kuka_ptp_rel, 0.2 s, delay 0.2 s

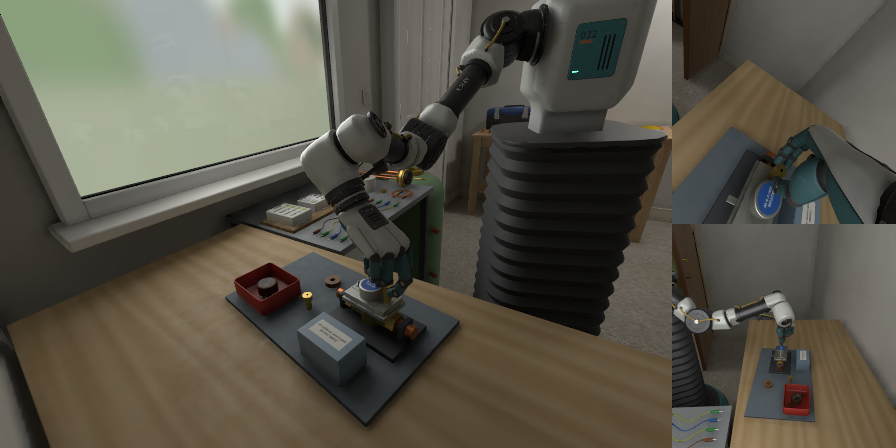R joints 38 32 67 60 -92 -64, 540 -391 114, 0 0 -100, 53 85 0, 14, tips 15 31 124, 24 60 126, 7 61 125, -10 41 65, -21 39 59. Torso joints 395. Base. Camera 962 -325 412, -87 -30 -40, -29 95 -8

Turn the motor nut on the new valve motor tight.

PTP_REL {A1 0.04, A2 -0.03, A3 -0.06, A4 -0.04, A5 0.00, A6 -0.03}
GRIP(0.0)
SET_thumb({thumb_x 1.0, thumb_y 7.4, thumb_z -3.2})
SET_index({index_x 0.0, index_y -3.3, index_z -2.0})
SET_middle({middle_x 0.7, middle_y -3.2, middle_z -2.0})
SET_ring({ring_x 0.0, ring_y 0.0, ring_z -2.0})
SET_little({little_x 1.0, little_y 0.0, little_z -2.2})
